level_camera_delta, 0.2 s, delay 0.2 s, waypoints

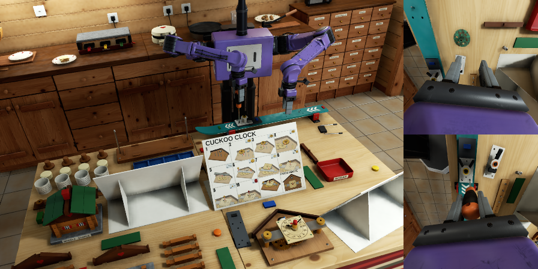R 137 850 1547, 3 100 -1, 48 -2 -88, 33. L 363 867 1437, 0 100 1, 7 1 -100, 42. Base. Camera 1078, -4 57 82, 100 6 0

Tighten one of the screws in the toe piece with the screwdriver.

R500501502500578500468 L500500499500500502500 B500500500
